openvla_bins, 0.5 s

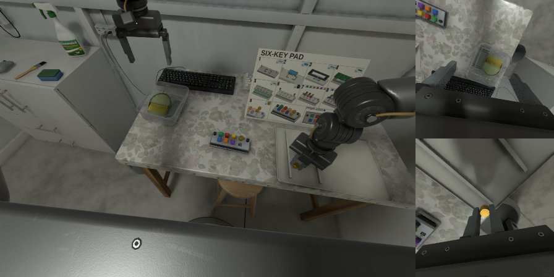R 318 91 566, 0 56 83, 69 60 -41, 19. L -181 -249 501, 0 56 83, -100 -8 5, 110. Base. Camera 602, 0 -56 -83

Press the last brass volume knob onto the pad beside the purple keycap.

47 85 153 127 94 76 0 128 128 128 128 128 128 255 128 128 128
